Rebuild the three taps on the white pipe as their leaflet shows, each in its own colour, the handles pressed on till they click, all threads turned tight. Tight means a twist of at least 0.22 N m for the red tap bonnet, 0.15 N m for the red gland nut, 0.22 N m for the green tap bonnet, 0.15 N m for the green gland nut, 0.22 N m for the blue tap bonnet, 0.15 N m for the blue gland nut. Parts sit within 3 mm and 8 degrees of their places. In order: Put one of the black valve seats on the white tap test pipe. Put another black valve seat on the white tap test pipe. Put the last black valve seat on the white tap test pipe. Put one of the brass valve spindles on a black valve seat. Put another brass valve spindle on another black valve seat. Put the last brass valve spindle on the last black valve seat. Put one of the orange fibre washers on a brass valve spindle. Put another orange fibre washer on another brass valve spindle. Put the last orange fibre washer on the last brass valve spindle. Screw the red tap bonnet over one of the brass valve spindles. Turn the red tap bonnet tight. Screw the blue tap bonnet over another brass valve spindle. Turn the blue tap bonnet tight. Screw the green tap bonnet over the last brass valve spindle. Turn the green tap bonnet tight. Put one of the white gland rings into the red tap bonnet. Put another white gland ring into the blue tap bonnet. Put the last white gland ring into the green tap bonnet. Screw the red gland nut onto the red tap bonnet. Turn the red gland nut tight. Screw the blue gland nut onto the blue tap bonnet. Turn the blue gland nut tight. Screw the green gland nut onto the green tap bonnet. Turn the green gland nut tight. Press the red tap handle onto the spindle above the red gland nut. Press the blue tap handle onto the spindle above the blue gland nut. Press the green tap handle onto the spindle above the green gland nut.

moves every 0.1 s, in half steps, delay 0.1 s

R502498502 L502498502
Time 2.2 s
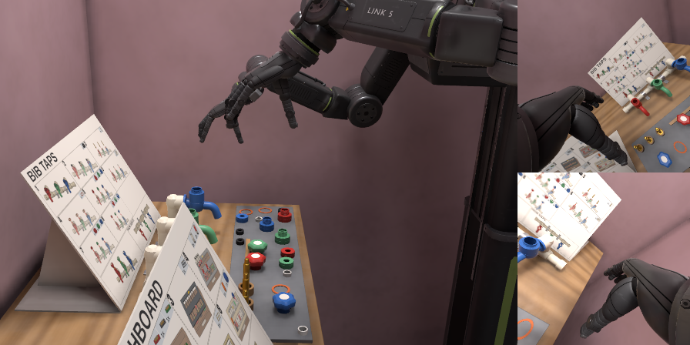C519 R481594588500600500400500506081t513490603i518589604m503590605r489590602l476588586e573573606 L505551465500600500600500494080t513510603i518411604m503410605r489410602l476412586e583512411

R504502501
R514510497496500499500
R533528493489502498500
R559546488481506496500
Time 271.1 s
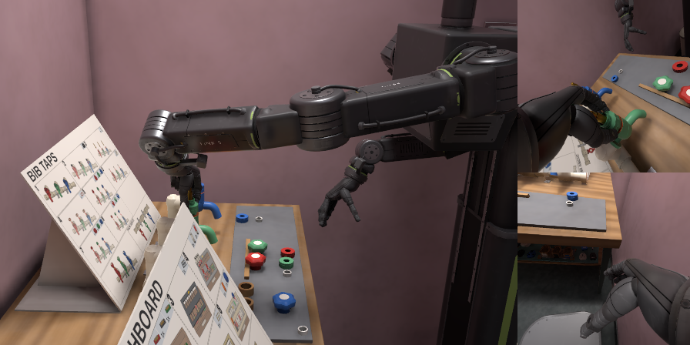C519 R560646582508584447412531536081t513490603i518589604m503590605r489590602l476588586e651587599 L469608513500600500474500403028t514481604i520440606m504441605r491464547l482465542e530551474

L502502498498410500500t501501500i500497500m500498500e530490376
L502500498500382502500t501501500i500497500m500497500
L504496499502368502500t501502500i500497500
L506494501505370503500e522430424
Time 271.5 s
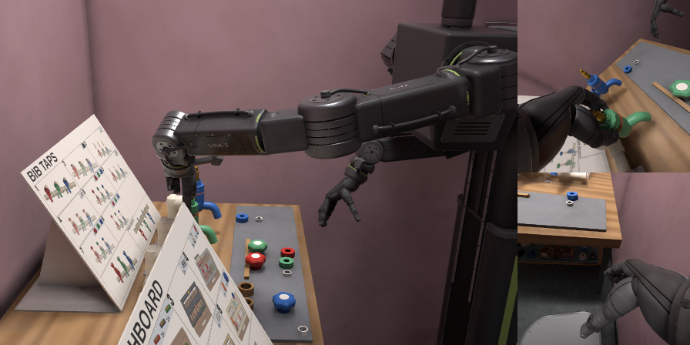C519 R560646582508584447412531536081t513490603i518589604m503590605r489590602l476588586e651587599 L468609513500600497513497401033t515484604i520437606m504439605r491464547l482465542e533550459

L509494502507380503500m500501500
L509496504507388503500t499501500i500502500m500501500r500500501l500500502
L507498505504388501500t498500500m501500501r500502505l501502503
L503496504502382502500r500501504l500501504
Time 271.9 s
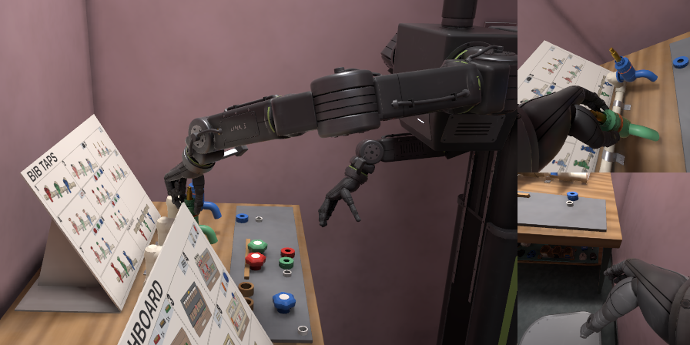C519 R560646582508584447412531536081t513490603i518589604m503590605r489590602l476588586e651587599 L469609513501600498574498433036t515485604i520435606m504438605r491464547l482465543e536538449

L498496502503372504500m501499500r500501506
L498494500501362504500t499499500i500502500m500501500r500501505l500501505
L498496500499354504500t499495500i500506500l501501504e470514585
L500498500498352502500i500507500e465492613
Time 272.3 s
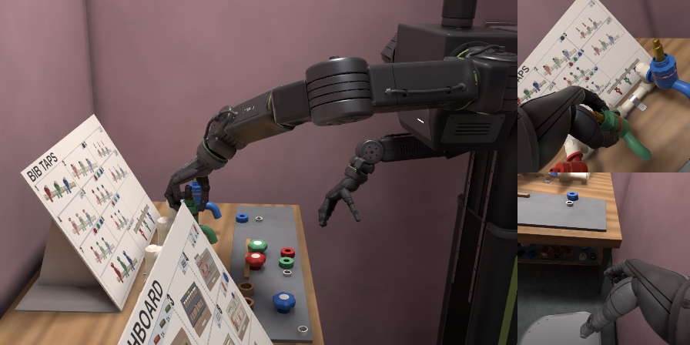C519 R560646582508584447412531536081t513490603i518589604m503590605r489590602l476588586e651587599 L469609513502600500600498495035t513485604i520437606m505437605r492466553l481467547e533537454

Re498500500 L502496502496384503500t500499500i500507500e472480605
L502496502496428503500t502492499i499504499m500504499
Lt503480495i499509497m500509497r500499498l500500498
Lt504473492i498512496m500512496r500500497
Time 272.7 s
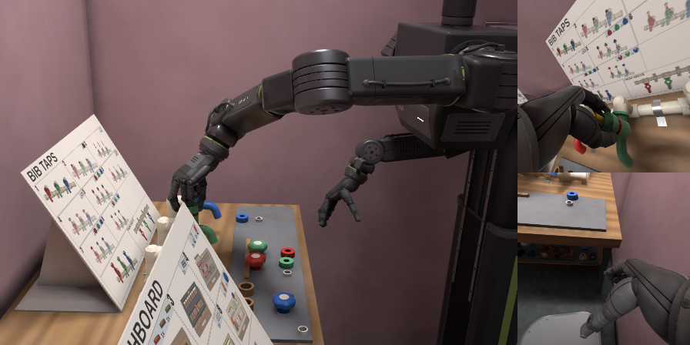C519 R560647582508584446412531536081t513490603i518589604m503590605r489590602l476588586e651587598 L469609513500600501581500558031t511484605i520442606m505439605r492467555l482467550e529535469

Lt504475492l501500498
Lt504477494m500510497r500500498l501499498
L502498498500514500500t504474492i498515496m500512496r500500498
L502498498500556500500t504473491i498515495r500500498l500500498
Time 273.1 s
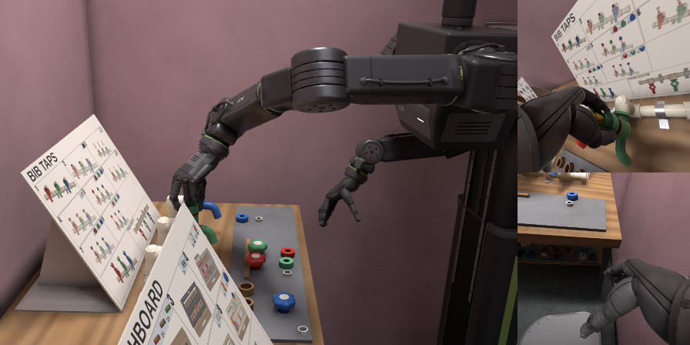C519 R560646582508584447412531536081t513490603i518589604m503590605r489590602l476588586e651587599 L469609513500600500578500562028t512482604i520442606m505441605r492466552l483467547e529535471

L502500498500600500500t503479494i498512497m500509497r500500498l500500498e518478427
L502500500500630500500t503478493r500500498
L504500499500640500500t503474492i498513496m500510497r500500498l500500498e528480415
L504500499502636500500t502471490i498515495m500511496r500499498l500499498
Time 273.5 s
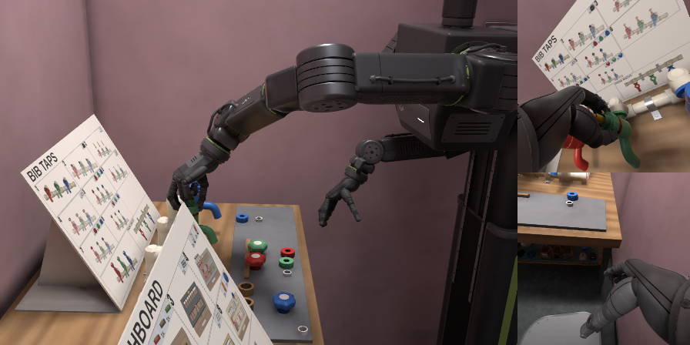C519 R560646582508584447412531536081t513490603i518589604m503590605r489590602l476588586e651587599 L469609513501600500597499524028t513482604i520442606m505441605r492466550l482467545e531533462

L504500499502628500500t502470489i497517494m500512495
L504498499502616502500r500499499
L502498500503606504500t502472490m500514495r500499499l500499499
L500498500503600504500
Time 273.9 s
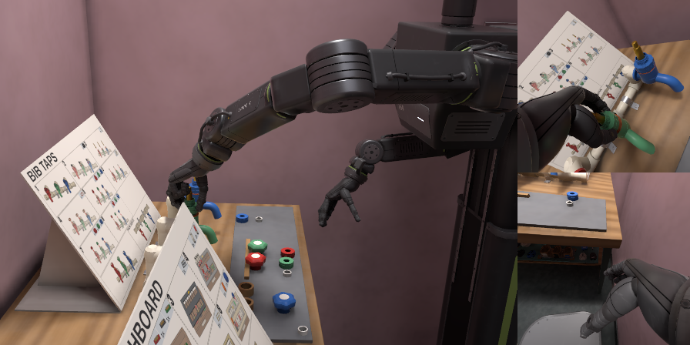C519 R560647582508584447412531536081t513490603i518589604m503590605r489590602l476588586e651586599 L469609513502600499588497453027t513480604i520441606m505440605r492466548l482466543e534531453

L500498500502604502500
L500498498504618501500
L502498498506630499500
L502500500506636499500
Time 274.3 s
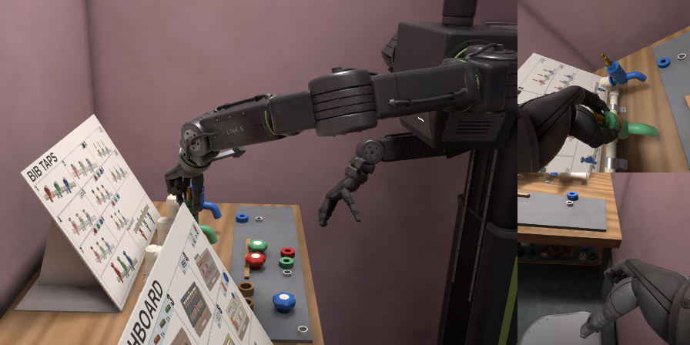C519 R560646582508584447412531536081t513490603i518589604m503590605r489590602l476588586e651586599 L469609513501600497548497412027t515481604i520441606m505441605r492465547l482465543e535542452

L504498499506626499500
L506498501506588499500t498472489m500512495r499499499
L506498501504548499500t497480494i499513496m500509497r500499500
Lt499494499i500504499m500503499r501500500
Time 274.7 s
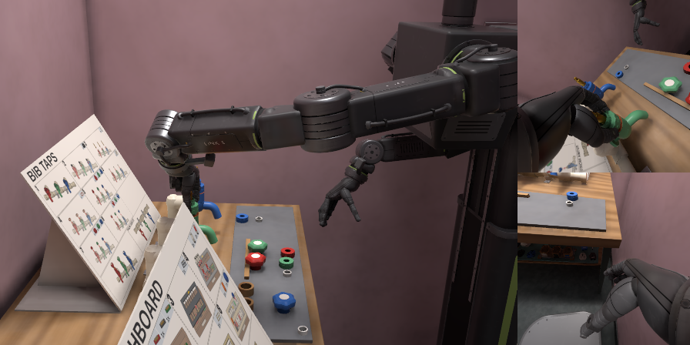C519 R560646582508584447412531536081t513490603i518589604m503590605r489590602l476588586e651586598 L469609513500600499481499402027t516481604i520441606m505441605r492465547l482465543e530551470

L504500499500498500500t501501500i500499500m500499500r500501500
L502500498500460500500t502501500i499498500m500499500e509494435
L502500500500420500500t501501500i499498500m500498500
L504500497500388500500t501502500i499498500m500498500
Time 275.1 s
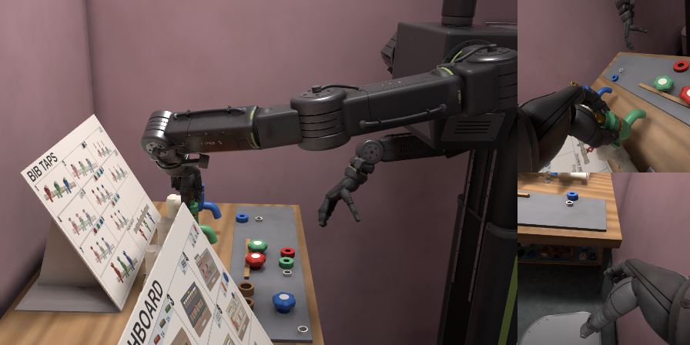C519 R560647582508584447412531536081t513490603i518589604m503590605r489590602l476588586e651586599 L469609513500600500476500403030t515483604i521440606m505440605r492465547l482465543e530551470

L506498499502370502500t501503500i500497500m500497500e532444385
L504496501504372501500i500497500
Re500500500 L505496505507384503500i500498500m500499500e505394473
L507498505507400503500t499501500i500501500m500501500r500500501l500501501
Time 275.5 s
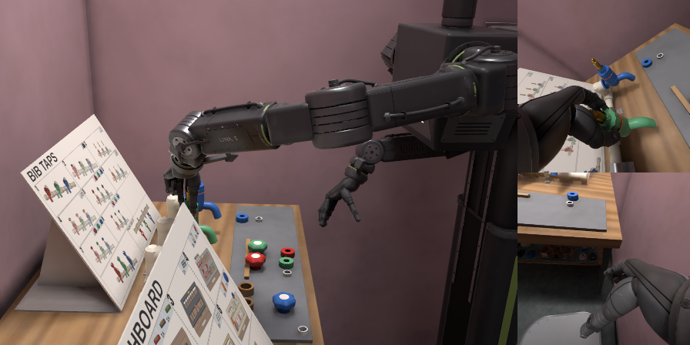C519 R560646582508584447412531536081t513490603i518589604m503590605r489590602l476588586e651587599 L468609513500600497544497410037t516486604i520435606m505437605r492465547l482465543e535543452

L506498501504406501500t497499500m500501500r500501505l500502504e494418520
L506498501504402499500r500501504l500501503e496476511
L502496500502392502500l500500504
L498494500501378504500t499499500r500499503l501500503
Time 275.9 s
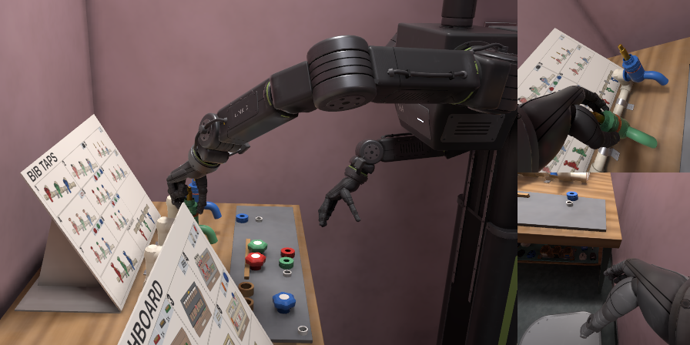C519 R560647582508584446412531536081t513490603i518589604m503590605r489590602l476588586e651587599 L469610513502600499585498447036t514486604i520436606m505437605r492466551l482467545e534530453

L496494499501364504500t499499500i500502500m501500500r500500504l501501504
L496494501501356504500t499495500i500506500m501500500r500500504e473522579
L500496500498352502500m500499500e471522600
L502496502496384503500t500499500i500506500m499500500e478510592
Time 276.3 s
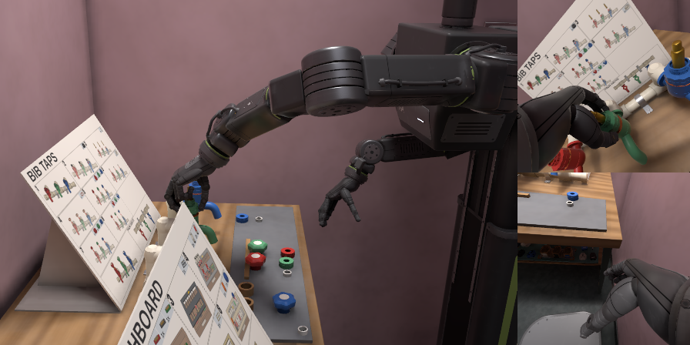C519 R560646582508584447412531536081t513490603i518589604m503590605r489590602l476588586e651587599 L469609513501600501599499515034t513485605i520438606m506437605r492466555l482467550e531534459

L504498501496428501500t502498500i500503500
Lt503486497i499507498m500506498r500500499l500500499
Lt504474493i498512496m500511497r500500497l500500498
L504498497500496500500t504474492i498513496m500511497
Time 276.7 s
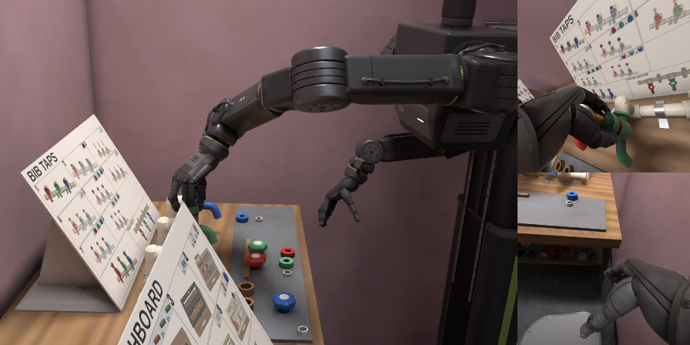C519 R560647582508584447412531536081t513490603i518589604m503590605r489590602l476588586e651587599 L469609513500600500579500561032t511484605i520441606m505438605r492466555l482467550e529535470

Lt503478494i498512496m500507498l501500498
Lt503476493i498514496m500508498r500500498l501499498
L502500498500514500500t503472491i498516495m500510497r500500498
L502500498500556500500t503471490r500500498l500500498
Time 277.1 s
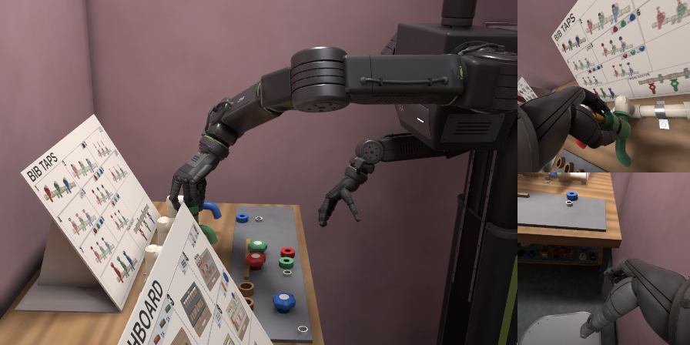C519 R560646582508584446412531536081t513490603i518589604m503590605r489590602l476588586e651587599 L469609513500600500578500562028t512482604i520442605m505441604r492466553l482467548e529535471

L502500498500600500500t504469489i497518495m499512496r500500498l500500498e517480429
L502500498500630498500i497517495r500500498
L502500498500640500500e526480417
L504500497502634500500t503469489r500499498l500499498
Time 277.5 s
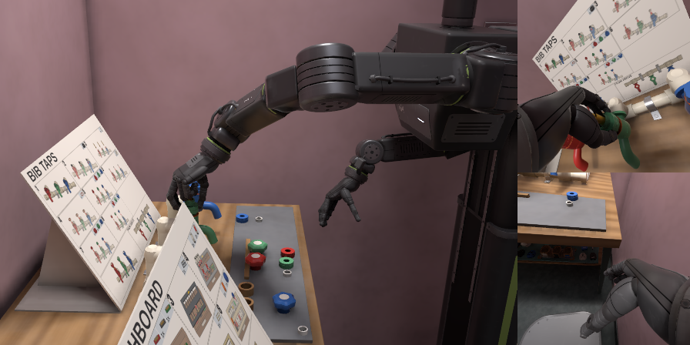C519 R560646582508584446412531536081t513490603i518589604m503590605r489590602l476588586e651587599 L469609513500600500597500524027t512482604i521443606m505442604r492466550l482467545e531533462

L504500497502624500500
L504500497502614500500
L502500498502604502500
L500498498503596504500t502470489r499499499l500499499
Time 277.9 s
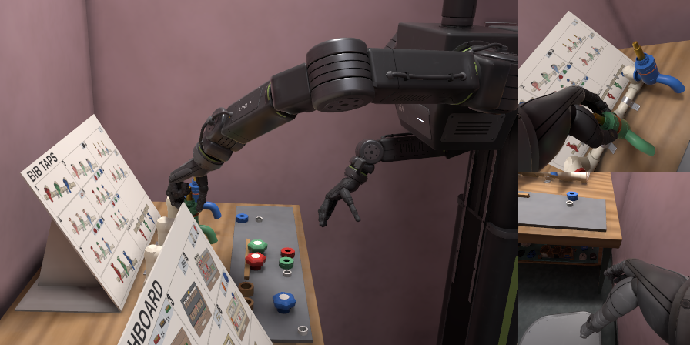C519 R560647582508584447412531536081t513490603i518589604m503590605r489590602l476588586e651587599 L469609513502600499589498454027t513482604i521442606m504441604r492465548l482466543e534530453

L500498498502600502500
L500500498502614500500
L500500498504628499500
L500500498506632499500t500470489i497518494r500499500
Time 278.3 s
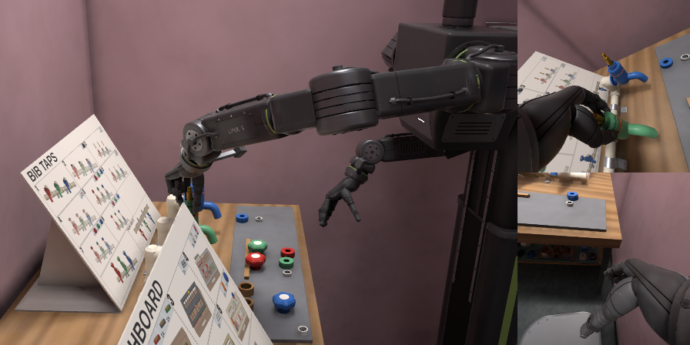C519 R560646582508584447412531536081t513490603i518589604m503590605r489590602l476588586e651587599 L469609513501600497551497414027t514482604i521442606m505441604r491465547l482465542e535542451

L500500498506628499500
L502500500506596499500
L504500501504558499500t498474492i497516495m500510497
Lt499489498i498507499m500504499
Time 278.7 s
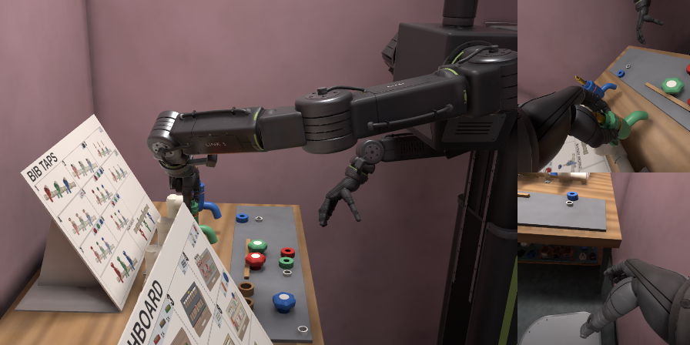C519 R560646582508584447412531536081t513490603i518589604m503590605r489590602l476588586e651587599 L469609513500600499484499401027t515481604i521441606m504441604r491464547l482465542e530551469

L502500502500506500500t501501500i500499500m501500500
L500500500498470500500t501501500m500499500e508492449
L500500500498430500500t501501500i500498500m500498500
L502500498498396500500t500501500i500498500m500497500
